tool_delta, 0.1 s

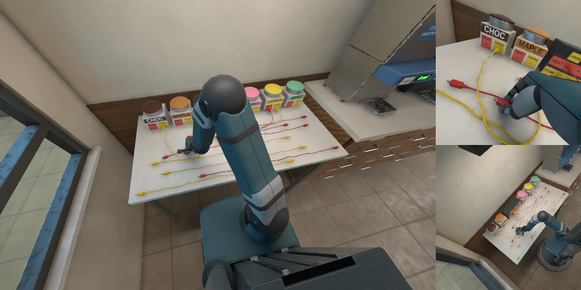R -182 716 455, -36 93 -9, -19 2 98, 2, tips 15 36 125, 15 63 126, 6 44 74. Base. Head -12 55. Camera 733, 0 82 57, 100 0 0

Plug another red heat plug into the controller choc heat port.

R504498492501500502498t501509497i502489497m500500500 B500500500 E501500
